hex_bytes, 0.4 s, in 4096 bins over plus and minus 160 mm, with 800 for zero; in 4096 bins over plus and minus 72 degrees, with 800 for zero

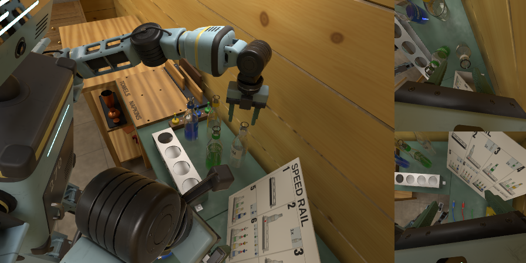R 4 391 147, 31 91 29, 69 0 -73, 110. L 144 486 511, 1 100 1, 97 -1 -23, 60. Base. Camera 1578, 0 73 68, 100 -1 0

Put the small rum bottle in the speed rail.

80080080080080080000082B86489C7FE7FF8D4744800800800
